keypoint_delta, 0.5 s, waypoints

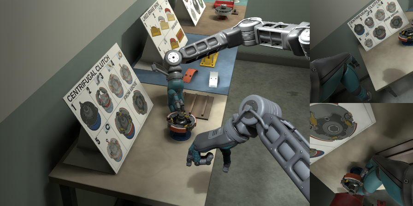R 89 738 1074, 16 8 -98, -1 100 8, 19, tips 15 21 125, 16 66 124, 6 43 74, -10 41 66. L 143 643 686, 0 100 0, 97 0 -24, 56, tips 15 2 124, 15 -95 126, 6 -44 74, -10 -40 66. Base. Camera 802, 0 55 84, 100 -1 0

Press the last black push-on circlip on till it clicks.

R500493499500504500500495499t500500499i500499500m500500500r500500500 L499500500505499499496499501t500500500m500500500r500500500 B500500500
